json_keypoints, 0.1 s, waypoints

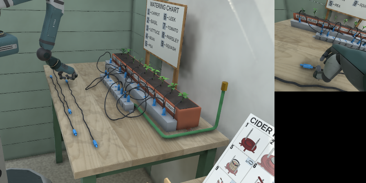R 432 -109 851, 32 29 -90, 61 -79 -4, 10, tips 18 29 107, 17 65 108, 6 43 74. Base. Camera -662 -1162 1427, 81 43 -39, 49 -87 6
{"arm": {"points": [393.9, -143.9, 959.0, 422.8, -96.9, 851.4, 441.4, -120.7, 850.2], "thumb": [17.5, 28.8, 106.7], "index": [17.5, 65.0, 107.7], "middle": [6.2, 43.1, 73.8]}, "base": [0.0, 0.0, 0.000]}

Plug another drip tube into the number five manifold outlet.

{"arm": {"points": [391.8, -141.4, 946.3, 420.9, -94.7, 838.6, 439.2, -118.4, 837.5], "thumb": [17.6, 29.3, 107.2], "index": [17.6, 65.2, 107.8], "middle": [6.2, 43.1, 74.1]}}
